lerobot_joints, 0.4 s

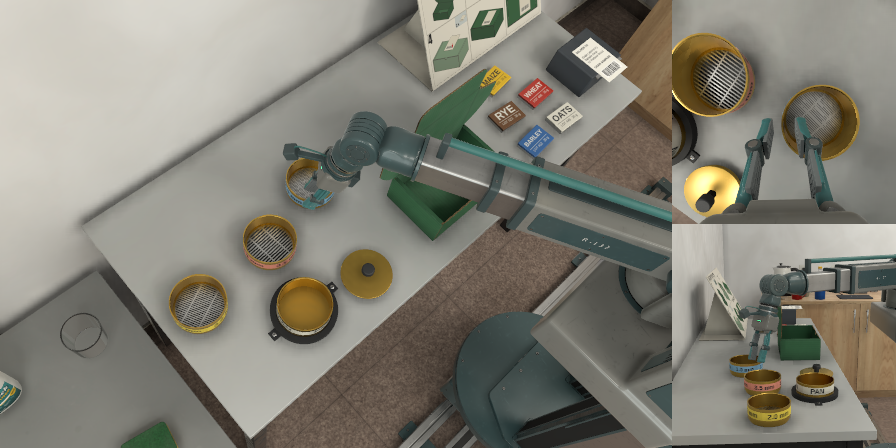R joints -29 89 38 100 5 -71 164, 628 341 64, 24 23 -94, 69 -72 0, 28. Torso joints 595. Camera 230 784 1135, 26 -36 -89, -67 -74 10
{"j1.pos": -28.9, "j2.pos": 89.5, "j3.pos": 37.9, "j4.pos": 100.2, "j5.pos": 5.1, "j6.pos": -71.0, "j7.pos": 164.2, "grip.pos": 29, "t1.pos": 594.6}

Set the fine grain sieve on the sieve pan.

{"j1.pos": -28.9, "j2.pos": 86.8, "j3.pos": 39.0, "j4.pos": 100.7, "j5.pos": 5.2, "j6.pos": -68.3, "j7.pos": 163.9, "grip.pos": 28, "t1.pos": 594.7}
